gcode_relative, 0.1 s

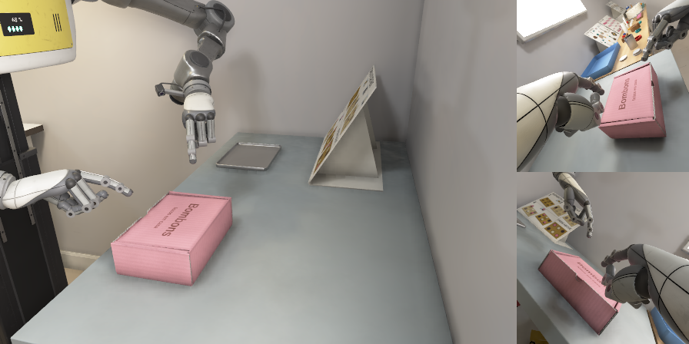R 320 -152 86, 53 28 -80, 71 37 60, 0, tips 27 85 102, 31 118 131, 6 43 70, -11 41 64. L 426 68 136, 13 -24 -96, -45 85 -28, 0, tips 27 -85 102, 31 -118 131, 6 -43 70, -10 -41 63. Base. Camera 774 -688 431, -25 89 -38, 97 26 -2

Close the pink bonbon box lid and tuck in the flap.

T1 G91 G1 X-10.3 Y-12.6 Z5.7 A0.2 B-0.4 C-0.5 S0.0
T2 G91 G1 X-4.1 Y7.4 Z3.9 A-0.3 B-0.7 C1.0 S0.0
